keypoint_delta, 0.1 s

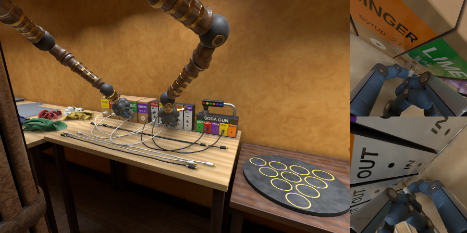R -37 383 1120, 1 72 69, -51 60 -62, 0, tips 0 21 145, 14 1 177, 0 -25 105, -15 1 178. L -330 378 1252, 34 78 53, 43 -63 65, 0, tips 0 -21 146, 12 -2 174, 0 24 104, -16 2 177. Base. Camera 429, 0 29 96, 100 -1 0

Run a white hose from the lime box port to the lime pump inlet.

R501499504501499499501499499t500506493i484500490m500500507r517499489 L501500503500500501500500501t500494493i484502490m500501508r518499489 B500500500
